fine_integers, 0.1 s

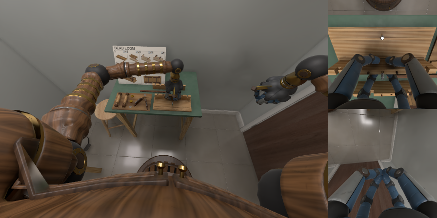R 557 -510 217, 27 -15 -95, 72 -62 31, 5, tips 0 -13 178, 11 0 179, 0 12 178, -12 0 178. L 645 4 48, 1 2 -100, -75 67 1, 30, tips 0 26 178, 24 1 178, 0 -24 177, -24 0 177. Base. Camera 105 5 733, 52 6 -85, 12 -99 0
55667,-50972,21739,26074,12045,2675,480,0,-1271,17845,1138,-21,17851,-21,1169,17844,-1190,-30,17806,64461,381,4763,-12773,28554,197,3017,0,2591,17755,2442,116,17750,-36,-2385,17694,-2357,-20,17681,0,0,0

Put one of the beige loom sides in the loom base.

55636,-50984,21760,26075,12045,2677,0,0,-1052,17739,738,-18,17646,-15,759,17641,-884,-24,17614,64538,321,7474,-12762,28552,196,4483,0,3312,17804,3359,17,17799,-35,-3200,17844,-3176,-19,17826,10,0,-1
